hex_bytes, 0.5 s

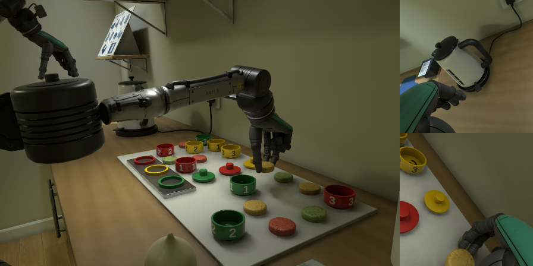R 140 239 655, 0 100 -1, 61 1 79, 38, tips 15 19 124, 24 72 125, 6 73 125, -10 41 61, -22 40 55. L -445 33 966, 0 100 0, -51 0 -86, 96, tips 15 12 123, 21 -106 124, 4 -106 125, -13 -107 122, -28 -104 102. Base. Camera 305, -1 24 97, 100 4 0

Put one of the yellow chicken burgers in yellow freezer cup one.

CFDB7D7E78087F687AC1A800800800800800800800800800800800800800800800800800800800800800000800800800800800800800800800800800800800800800800800800
